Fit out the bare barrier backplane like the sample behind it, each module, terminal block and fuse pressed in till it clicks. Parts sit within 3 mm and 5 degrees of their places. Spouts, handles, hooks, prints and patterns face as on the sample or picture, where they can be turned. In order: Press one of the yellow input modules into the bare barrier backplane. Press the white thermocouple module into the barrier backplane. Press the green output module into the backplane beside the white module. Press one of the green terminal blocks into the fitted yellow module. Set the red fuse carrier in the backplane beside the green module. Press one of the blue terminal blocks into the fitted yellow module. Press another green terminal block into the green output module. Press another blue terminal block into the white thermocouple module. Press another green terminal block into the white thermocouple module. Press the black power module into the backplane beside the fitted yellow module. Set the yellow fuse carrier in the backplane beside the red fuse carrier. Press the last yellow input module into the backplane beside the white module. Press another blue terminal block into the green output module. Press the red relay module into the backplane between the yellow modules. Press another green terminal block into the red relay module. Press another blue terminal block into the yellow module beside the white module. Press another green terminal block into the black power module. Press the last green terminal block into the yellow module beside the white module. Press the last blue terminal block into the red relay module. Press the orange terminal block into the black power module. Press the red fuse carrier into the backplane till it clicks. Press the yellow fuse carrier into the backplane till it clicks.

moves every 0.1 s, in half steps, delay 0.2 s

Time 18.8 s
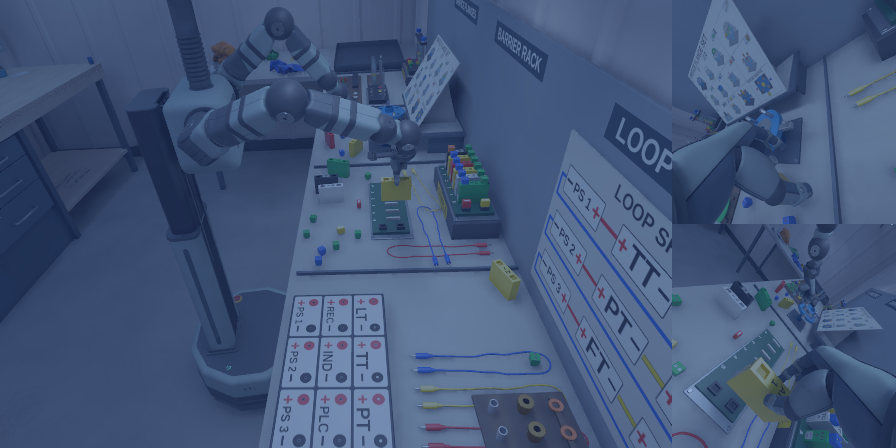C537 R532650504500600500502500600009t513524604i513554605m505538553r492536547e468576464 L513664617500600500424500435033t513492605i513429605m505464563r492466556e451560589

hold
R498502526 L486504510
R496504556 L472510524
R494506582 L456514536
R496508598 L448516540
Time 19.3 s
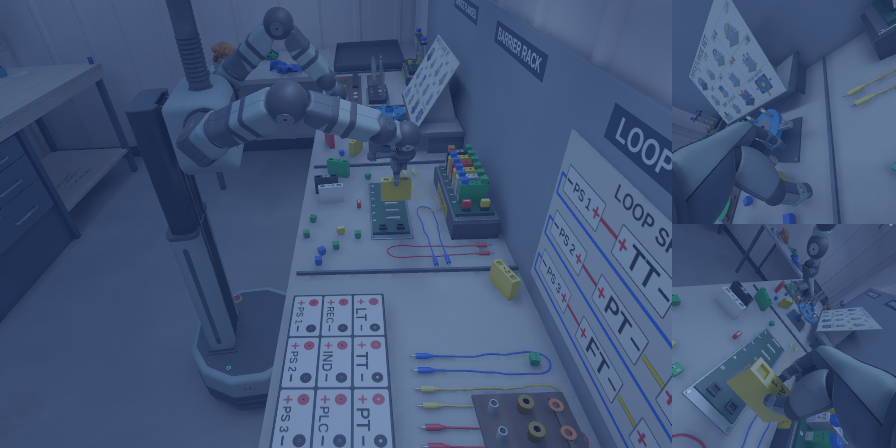C537 R532651507500600500502500600009t513524604i513554605m505538553r492536547e469576466 L511664617500600500424500435033t513492605i513429605m505464563r492466556e451560590

R496510608 L448520538500498500500
R496512610 L454522534
R496516610 L466526522
R496520608 L480524512
R496530606 L492514504
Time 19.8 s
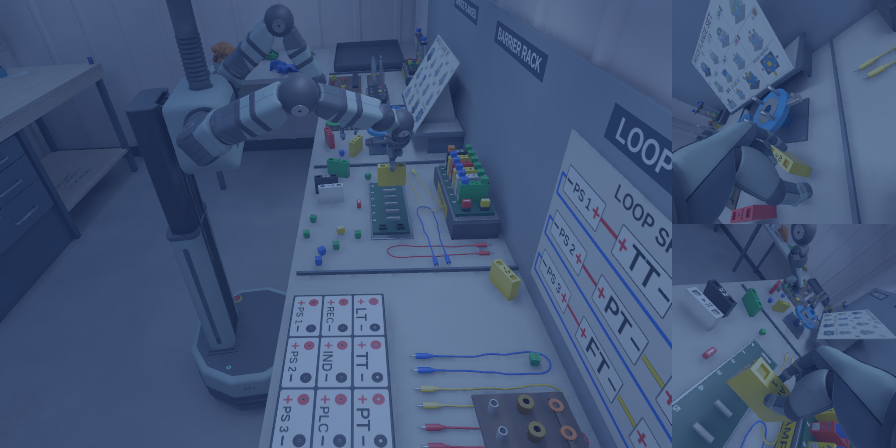C537 R532655535499600500502500600009t513524604i513554605m505538553r492536547e474579481 L499670626500600500425500434033t513492605i513429605m505464563r492466556e451560595

R498542598
R496560578
R496570556
R496564530
R498548510
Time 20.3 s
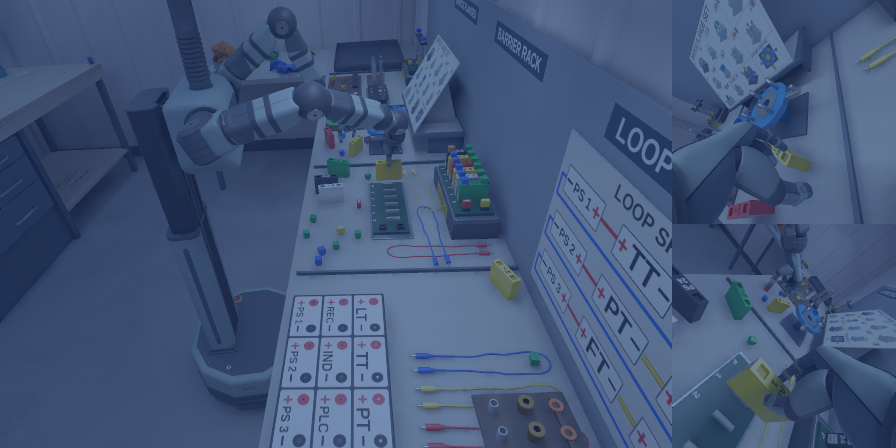C537 R532669559499600500502500600009t513524604i513554605m505538553r492536547e479591498 L498672627500600500425500434033t513492605i513429605m505464563r492466556e452561596

R498526500
hold
hold
hold
hold
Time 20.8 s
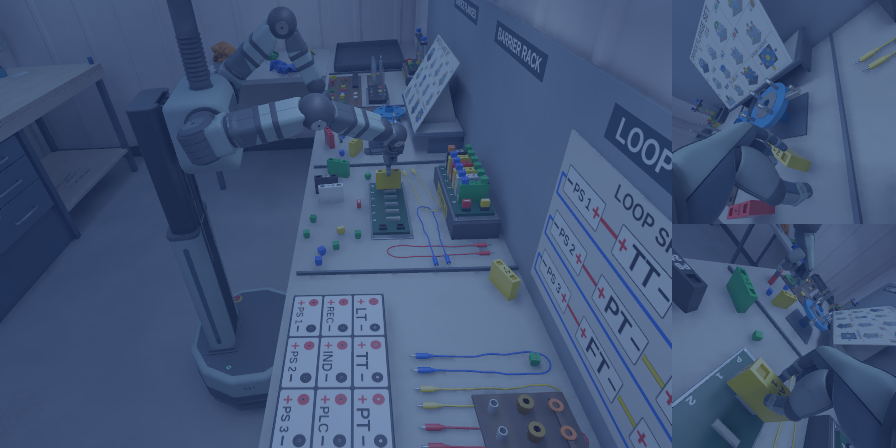C537 R532676561500600500502500600009t513524604i513554605m505538553r492536547e479596500 L498672627500600500425500434033t513492605i513429605m505464563r492466556e452561596

R494498500
R492500500500498498500
R492502500
R494502500
R496506498t500514496r500501500
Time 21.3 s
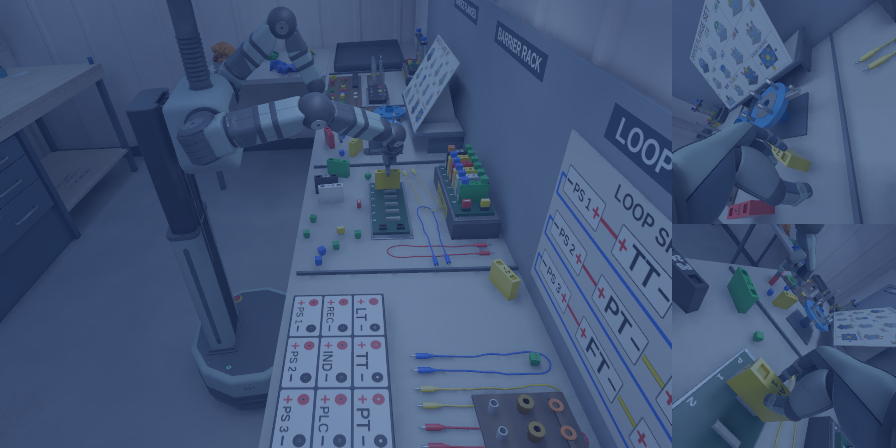C537 R531676561500600500501500600009t513524604i513554605m505538553r492536547e479596500 L498672627500600500425500434033t513492605i513429605m505464563r492466556e452561596

R498510498
hold
hold
hold
R498496498
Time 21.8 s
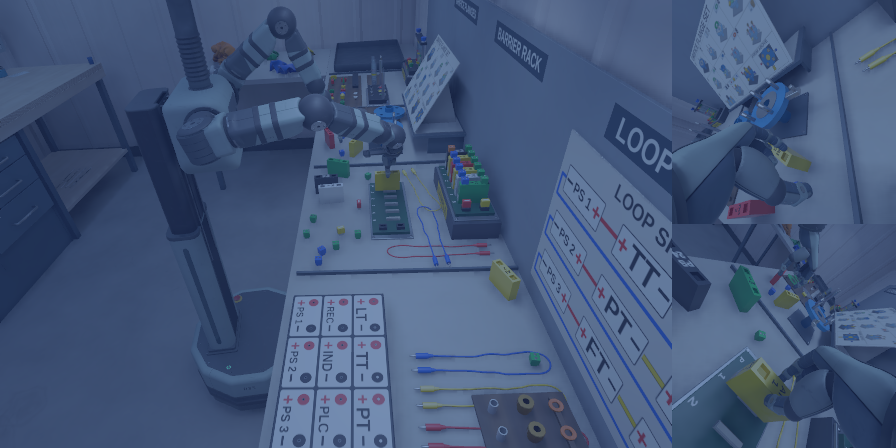C537 R531677561501600500501500600009t512524604i513554605m505538553r492537547e480597500 L498672627500600500425500434033t513492605i513429605m505464563r492466556e452561596

R496490498
R496490498
R498492500
hold
R496496500
hold
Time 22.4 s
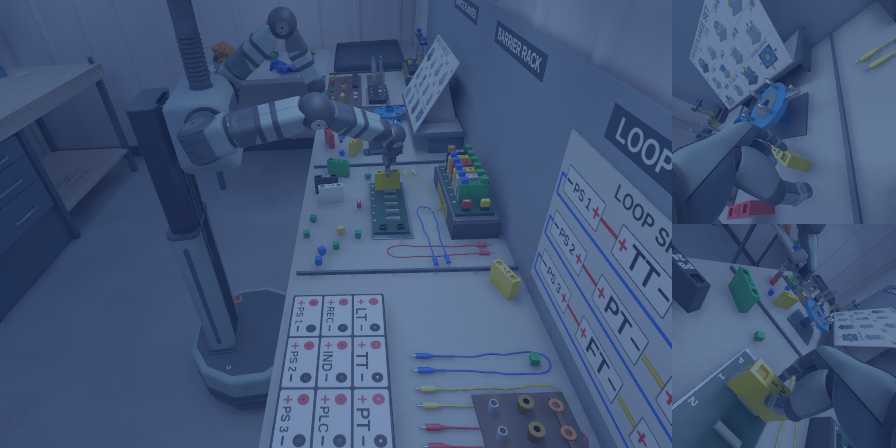C537 R531676561500600500501500600009t512524604i513554605m505538553r492537547e479596500 L498672627500600500425500434033t513492605i513429605m505464563r492466556e452561596

R496496498500504502500
R496496498500508502500
R496498500
R496502500
R496506500
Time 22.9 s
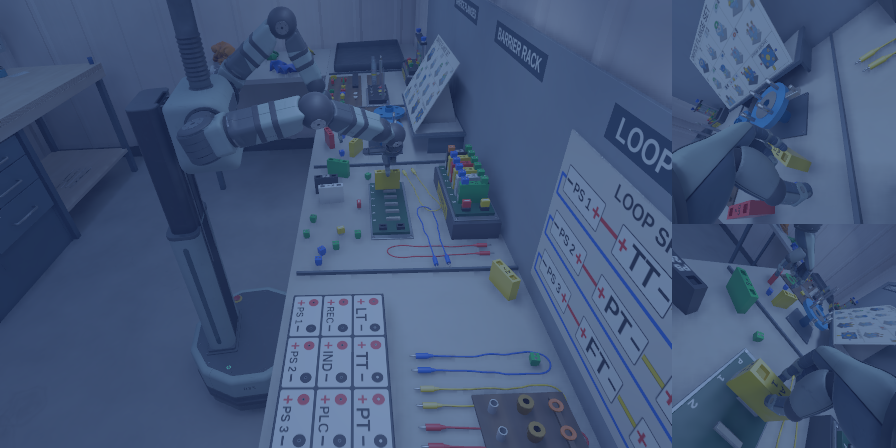C537 R531676561499600500504500600009t512524604i513554605m505538553r492537547e479595500 L498672627500600500425500434033t513492605i513429605m505464563r492466556e452561596

R498508498
R498506498
hold
hold
R496494498
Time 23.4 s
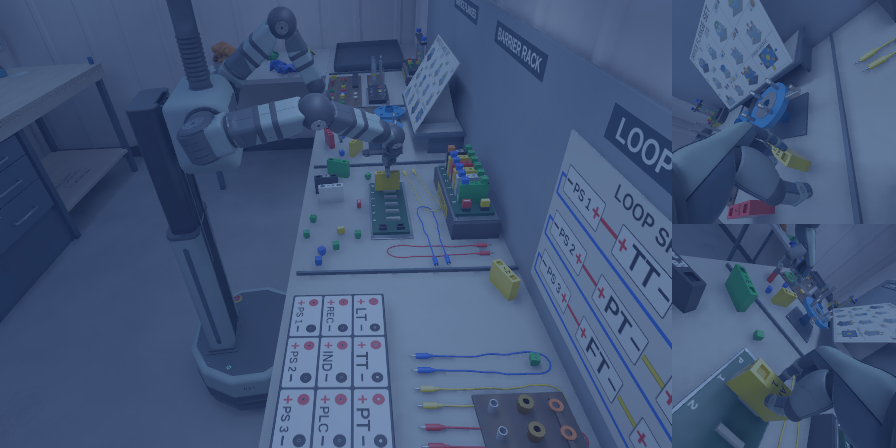C537 R531677561499600500504500600009t512524604i513554605m505538553r492537547e480596500 L498672627500600500425500434033t513492605i513429605m505464563r492466556e452561596

R496488498t502514496
hold
hold
hold
R498496500
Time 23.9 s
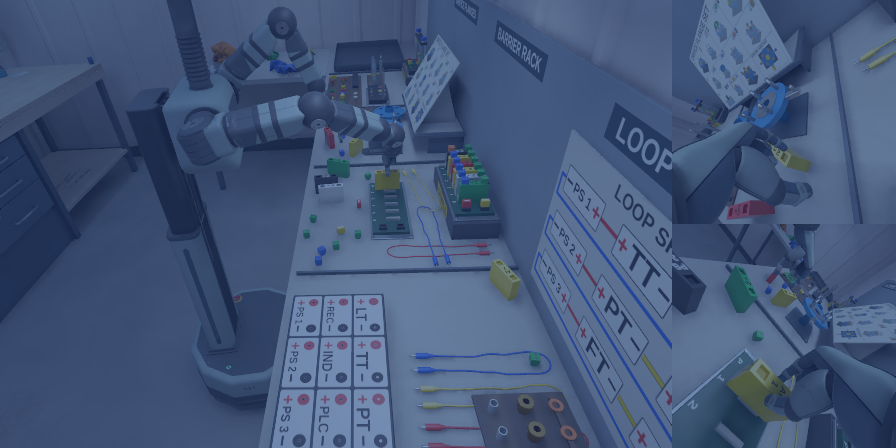C537 R531676561499600500504500600009t512524604i513554605m505538553r492537547e479595500 L498672627500600500425500434033t513492605i513429605m505464563r492466556e452561596

hold
hold
R496502498502498498500
R496506498
R496508498
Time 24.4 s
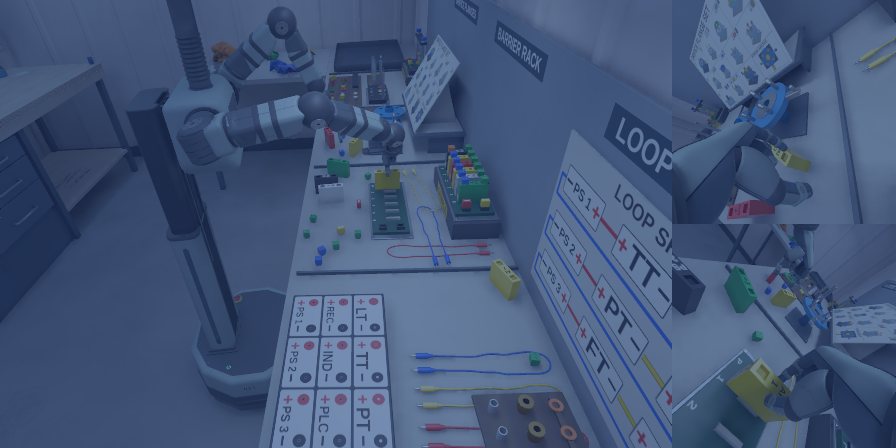C537 R531676561499600500504500600009t512524604i513554605m505538553r492537547e479595500 L498672627500600500425500434033t513492605i513429605m505464563r492466556e452561596

hold
R496502498
hold
hold
R498494498
R498488498
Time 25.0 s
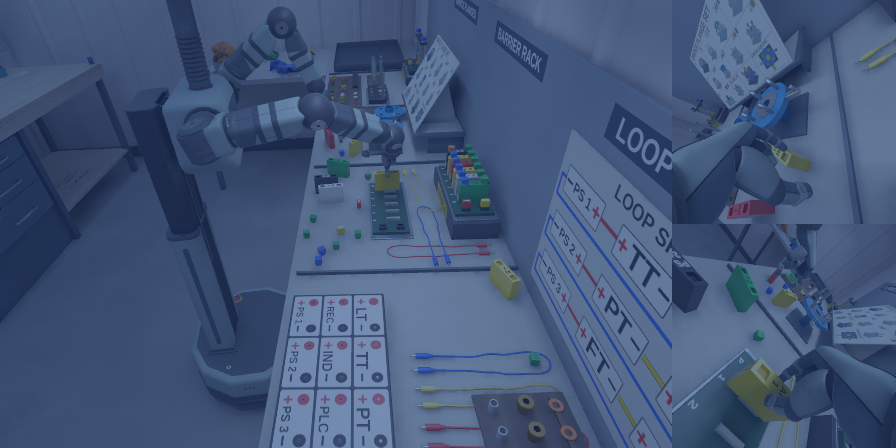C537 R531677561500600501504499600009t512524604i513554605m505538553r492537547e480596500 L498672627500600500425500434033t513492605i513429605m505464563r492466556e452561596

hold
R496492500
R496496500
hold
hold
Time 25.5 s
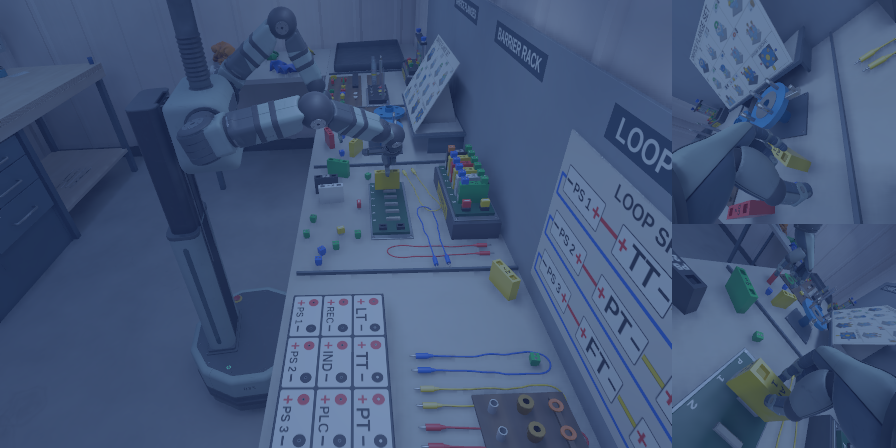C537 R531676561500600501504499600009t512524604i513554605m505538553r492537547e479595499 L498672627500600500425500434033t513492605i513429605m505464563r492466556e452561596

R496500498500500498500t503515496
hold
R496504498
R496508500
R498506500
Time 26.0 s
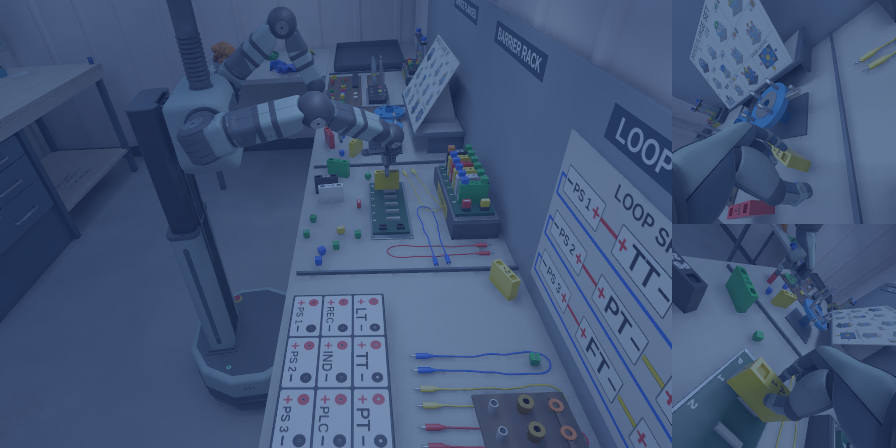C537 R531677561501600501504499600009t513524605i513554605m505538553r492537547e479595499 L498672627500600500425500434033t513492605i513429605m505464563r492466556e452561596

hold
R496502498
hold
R496500498
R496494498
R498490498
R500488496500498500500t500514496
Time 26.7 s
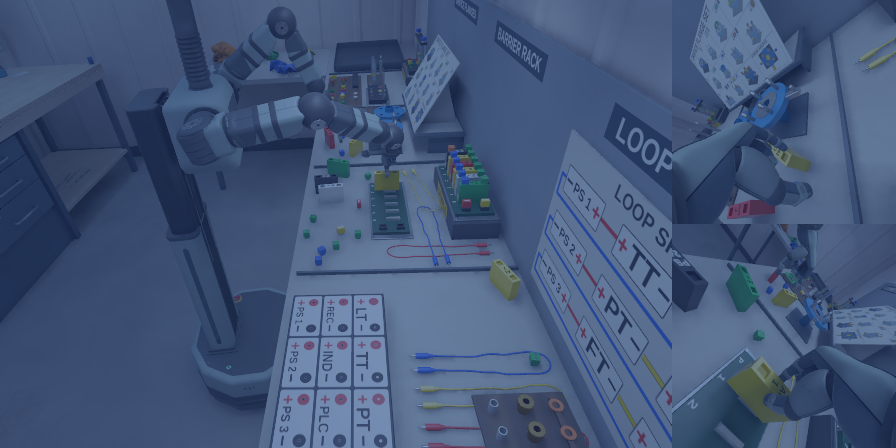C537 R531677561501600501504499600009t513524605i513554605m505538553r492537547e479596500 L498672627500600500425500434033t513492605i513429605m505464563r492466556e452561596

R500488494500494500500
R498494492500494500500
R498500492502494500500
R498504494
R498504498500498500500
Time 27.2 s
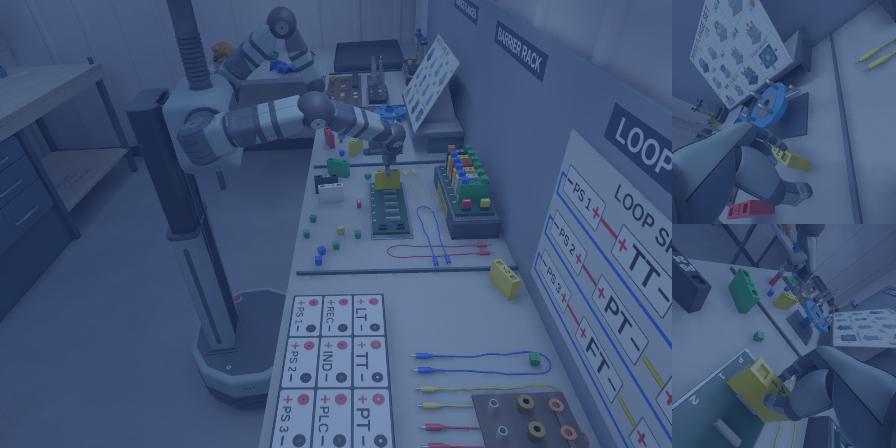C537 R531676560501600501500499600009t513524605i513554605m505538553r492537547e479596499 L498672627500600500425500434033t513492605i513429605m505464563r492466556e452561596

R498506500
R496508500
hold
hold
R498502498
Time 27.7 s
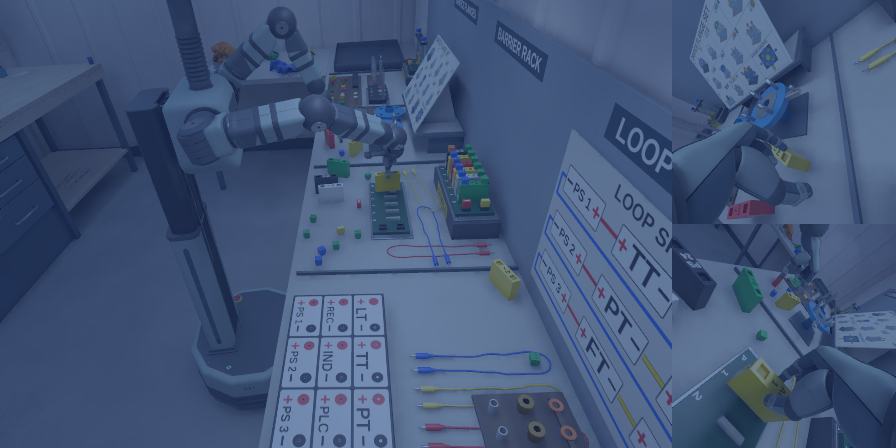C537 R531677560501600501499499600009t513524605i513554605m505538553r492537547e480597499 L498672627500600500425500434033t513492605i513429605m505464563r492466556e452561596

hold
R498502498t502518494i503482494
R498506498498504502500t503529487i505471486r500499501
R496512500498506504500t504536481i507465480
R494518500498504504500i507465480
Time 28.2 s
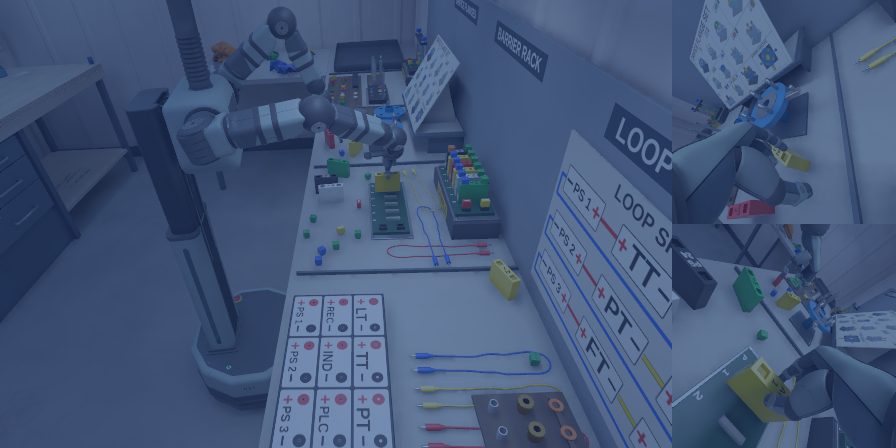C537 R531678559501600501499499600009t513524605i513554605m505538553r492537547e480597499 L498672627500600500425500434033t513492605i513429605m505464563r492466556e452561596

R494522496r500500499
R494524494498502502500
R494524496
R492522496498500502500
R492518496
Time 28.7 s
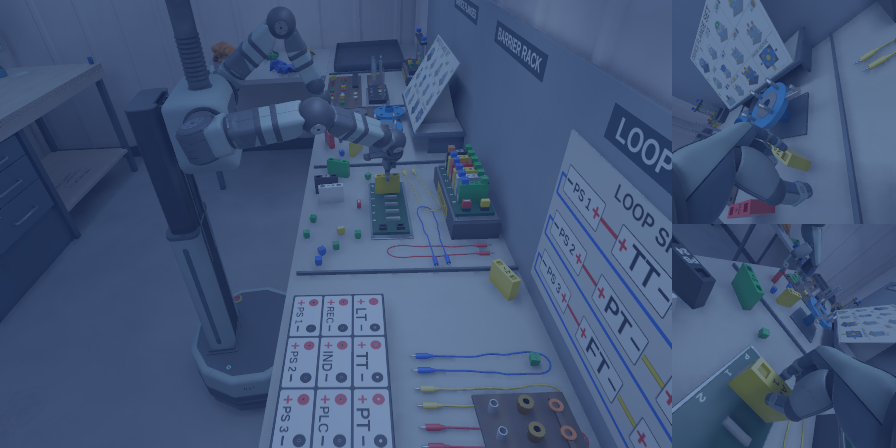C537 R531680559499600500502500600007t512526604i513554605m505538553r492536547e480599500 L498672627500600500425500434033t513492605i513429605m505464563r492466556e452561596

R494512498
R496506498 L500500500
R496500500500498502500
R498496500
R498496500502500500500
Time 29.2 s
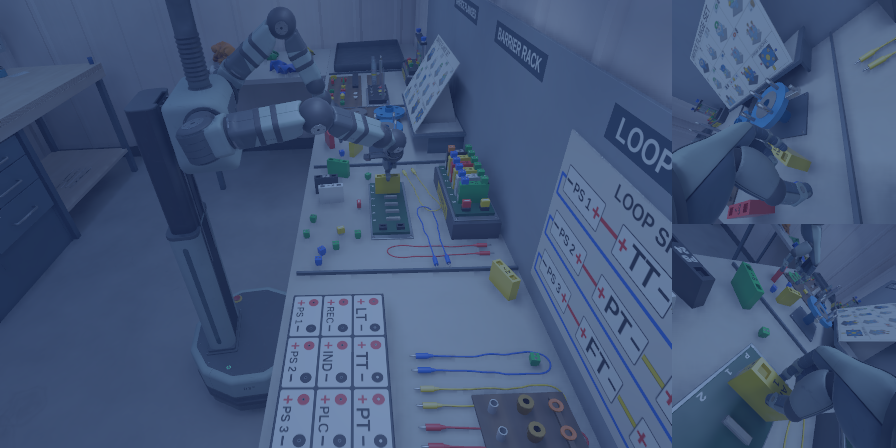C537 R531680559498600500502500600007t512526604i513554605m505538553r492536547e480599500 L498672627500600500425500434033t513492605i513429605m505464563r492466556e452561596

hold
Rt505536481
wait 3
Rt502520493i503480493
R496500500t500499500i500499500
Ri500501500
hold
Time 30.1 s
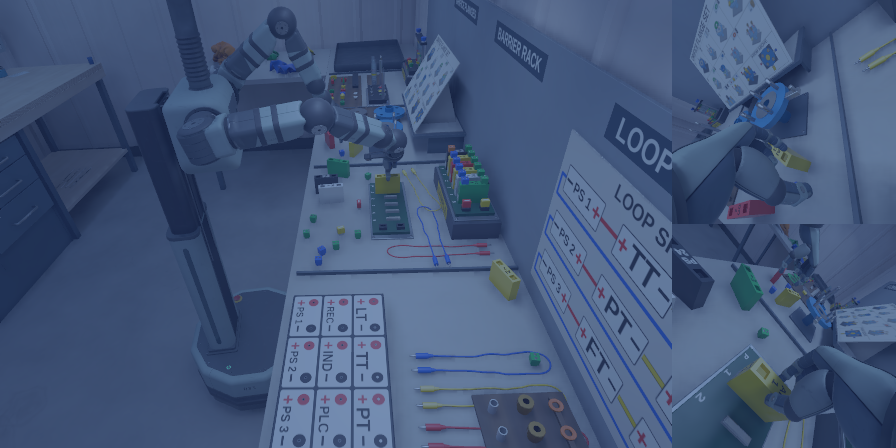C537 R531680559498600501502499600009t512524604i513554605m505538553r492536547e480599500 L498672627500600500425500434033t513492605i513429605m505464563r492466556e452561596

Rt500501500i500501500
R498496498t500500499
R498480498t500496500i500505500
R494464500t501491500i501510500m500499504r500499504
R480460498t501489500i501512500m500499506r500498505
R462470496500498500500t501489500i500511500m500499506r500498506e494462478
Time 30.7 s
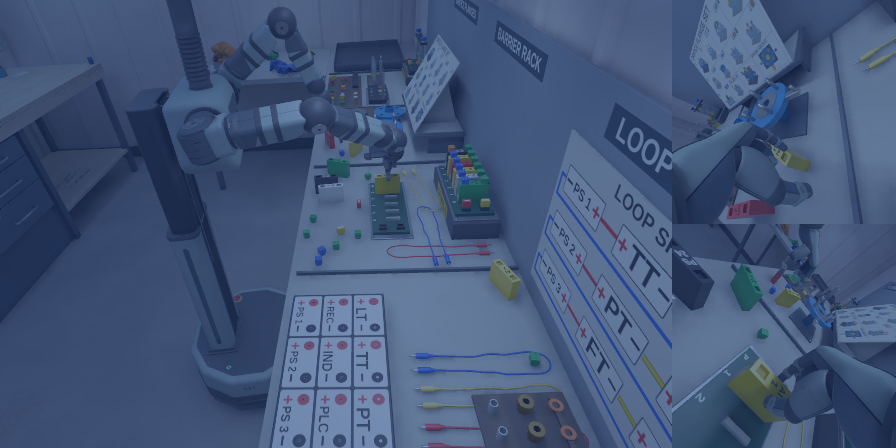C537 R531677559498600501502499600015t512521604i513558605m505537553r492536547e480596499 L498672627500600500425500434033t513492605i513429605m505464563r492466556e452561596

R438478494500496500500t500491500i499508500m500500505r500499505e492454472
R416484494500494498500t500495500i499504500e486444472
R402492494500494498500i500501500m500500502r500500502e482444474
R394496492500494500500e482452478
R394498492498494500500m500500501e482460478
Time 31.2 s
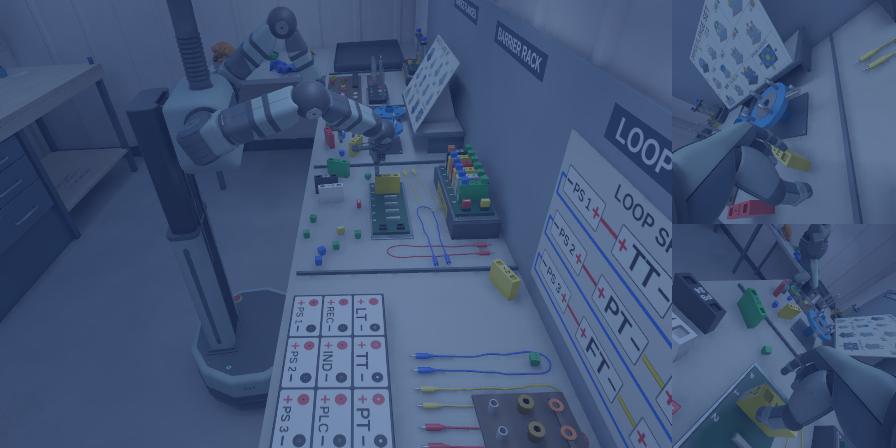C537 R517671559499600501499499600034t513508604i512572606m505536561r492534554e476581492 L498672627500600500425500434033t513492605i513429605m505464563r492466556e452561596

R394500494498494500500e484466484
R402502494500494500500
R414502494
R436504494500496500500
R460504496
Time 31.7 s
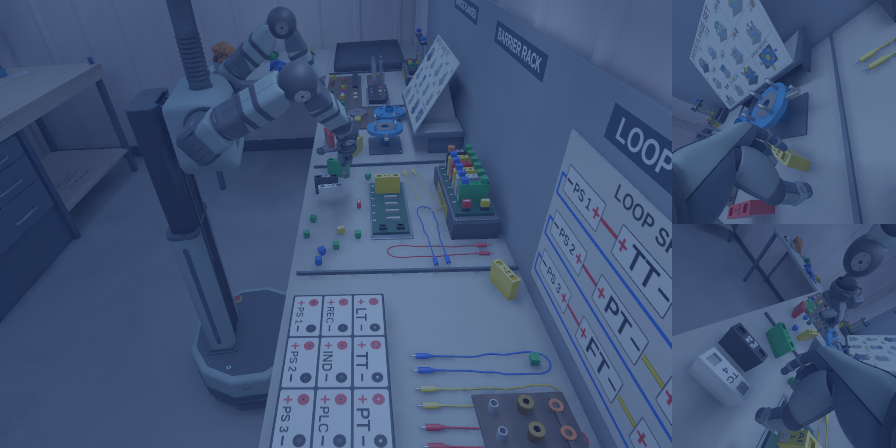C537 R490671557500600500494500600034t513507604i513572606m505536562r492533555e471572488 L498672627500600500425500434033t513492605i513429605m505464563r492466556e452561596

R480502498
hold
hold
R498512496t500502500i500499500
R496524494t500506500i500496500
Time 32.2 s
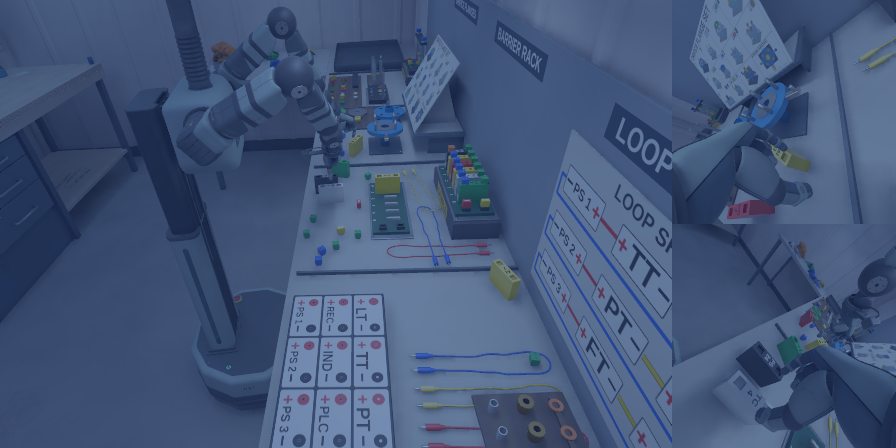C537 R483672556500600500493500600034t513507604i513572606m505536562r492533555e471571488 L498672627500600500425500434033t513492605i513429605m505464563r492466556e452561596

R496534494
R496538494t500505500i500496500
R496534496t500504500i500495500
R498528498t500504500i500495500
R498522500i500495500
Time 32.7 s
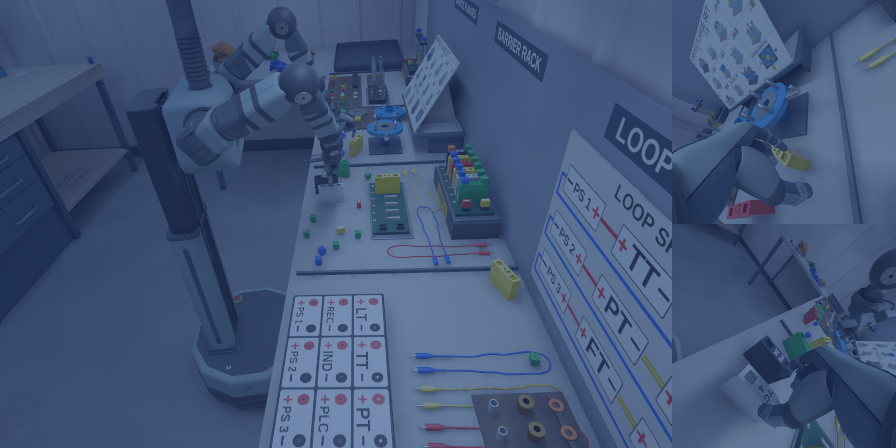C537 R482679555500600500493500600026t513513604i513567606m505536562r492533555e474577489 L498672627500600500425500434033t513492605i513429605m505464563r492466556e452561596

R498516500t500503500i500495500
R498508500t500503500i500494500
Rt500504500i500494500
Ri500494500
Rt500504500i500494500
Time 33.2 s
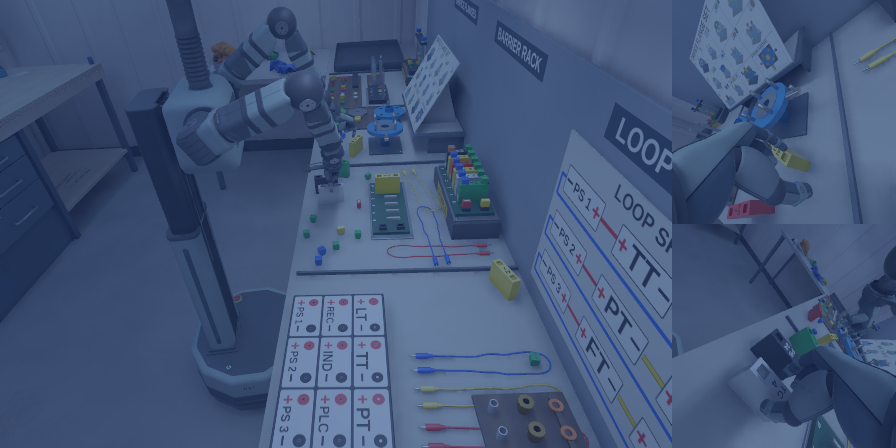C537 R482684555500600500493500600017t513518604i513559606m505536562r492533555e475580490 L498672627500600500425500434033t513492605i513429605m505464563r492466556e452561596

Rt499504500i500494500
Ri500493500
Rt500502500i500496499
R498500498t501507498i502491497m500500499r500500499
Rt501513497i502487495m500500497r500500497
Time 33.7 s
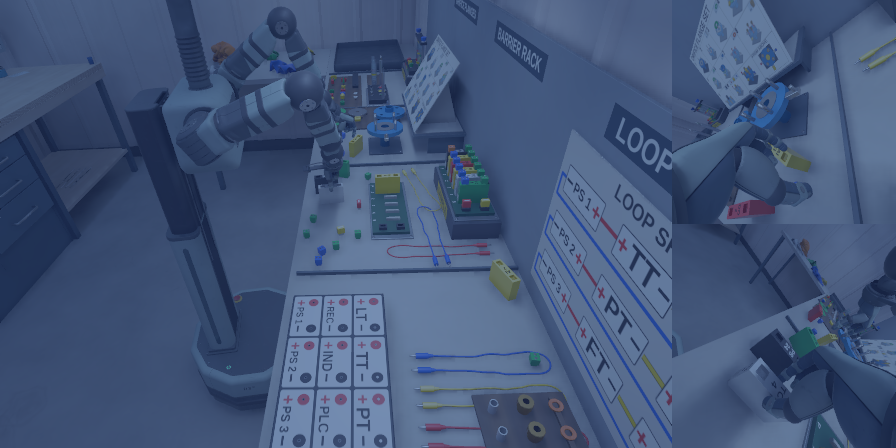C537 R482684555500600500493500600011t513521605i513553606m505536562r492533555e475580490 L498672627500600500425500434033t513492605i513429605m505464563r492466556e452561596

R498496498t501515496i502486495
R498478498t501516496i502485495m500500497
R502456498m500500497r500500498
R514434492t502516496r500500498
R528422482m500500497r500500498
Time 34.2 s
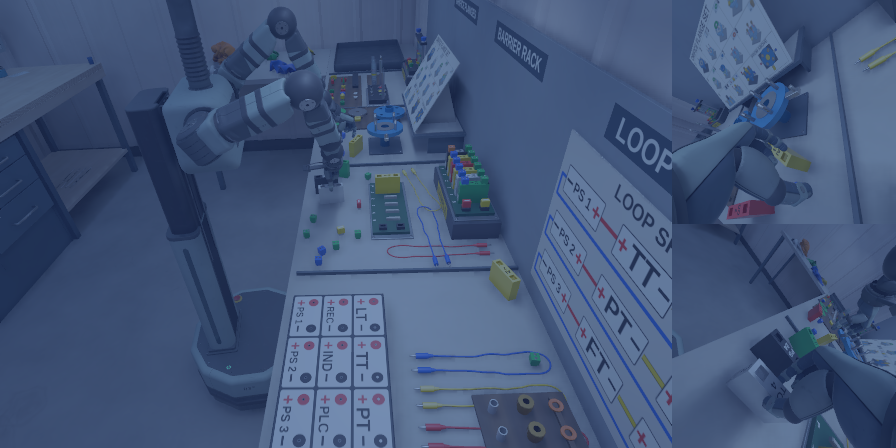C537 R482681555500600500493500600010t513521604i513551606m506537559r492533552e474576489 L498672627500600500425500434033t513492605i513429605m505464563r492466556e452561596

R550430470500504500500
R570446460m500500497r500500498
R582464454500504500500
R588478452500504500500
R588490450500506500500m500501498r500501499
